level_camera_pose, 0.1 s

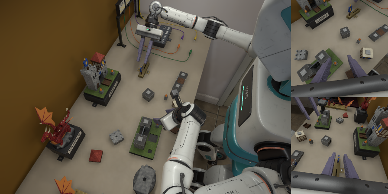R -19 765 714, -26 70 -67, -94 -1 35, 29. L 72 782 398, -31 85 42, 81 0 59, 60. Base. Camera 1715, 0 84 54, 100 0 0
R495691429474570433406499535029 L518695349469585542581500559060 B500500500

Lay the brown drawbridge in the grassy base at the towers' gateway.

L520696349477586545589500545060
